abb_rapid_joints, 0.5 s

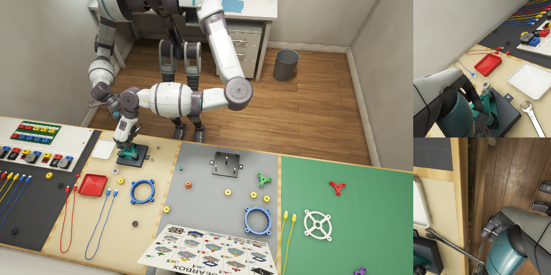R joints 1 36 -7 126 64 -58 134, 476 -137 2, 46 89 -6, -3 -5 -100, 84, tips 21 6 153, 30 110 154, 6 110 155. L joints 87 31 -85 117 33 -79 72, 623 -62 85, -3 -1 -100, -96 26 2, 1, tips 24 -42 133, 27 -69 135, 9 -56 79. Torso joints 486. Base. Camera 1069 439 984, -51 -13 -85, -18 98 -4
T_ROB_R: MoveAbsJ [1.1,35.9,-6.7,126.2,63.6,-57.8,134.2], vmax, fine, tool0;
T_ROB_R: g_MoveTo 84.1;
T_ROB_R: Set_thumb [21.4,5.7,153.5];
T_ROB_R: Set_index [30.1,110.4,154.4];
T_ROB_R: Set_middle [5.6,110.0,154.8];
T_ROB_L: MoveAbsJ [86.6,31.1,-85.3,116.5,33.1,-78.6,72.2], vmax, fine, tool0;
T_ROB_L: g_MoveTo 0.6;
T_ROB_L: Set_thumb [24.1,-41.8,133.3];
T_ROB_L: Set_index [27.4,-69.4,135.4];
T_ROB_L: Set_middle [8.8,-56.2,78.8];
Set_torso [485.6];
Set_base [0.0,0.0,0.0];

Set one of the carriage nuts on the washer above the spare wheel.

T_ROB_R: g_MoveTo 84.5;
T_ROB_R: Set_thumb [21.4,5.8,153.5];
T_ROB_R: Set_index [30.1,110.5,154.3];
T_ROB_R: Set_middle [5.6,110.1,154.8];
T_ROB_L: MoveAbsJ [86.2,31.0,-85.4,116.2,32.6,-78.3,72.1], vmax, fine, tool0;
T_ROB_L: g_MoveTo 0.9;
T_ROB_L: Set_thumb [24.2,-41.1,133.3];
T_ROB_L: Set_index [27.5,-70.6,135.5];
T_ROB_L: Set_middle [8.8,-56.2,78.7];
Set_base [0.0,0.2,0.0];
